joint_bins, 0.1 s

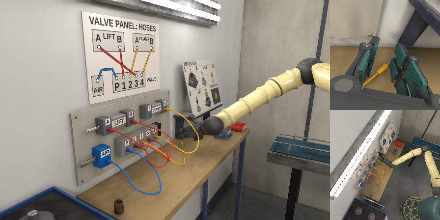R joints 115 56 41 106 18 57 111, 892 -471 70, 84 -35 -41, -38 -92 -1, 32. Torso joints 628. Camera 382 558 485, 50 -83 -24, -86 -51 0

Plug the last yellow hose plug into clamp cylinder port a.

125 128 128 127 125 128 130 73 128
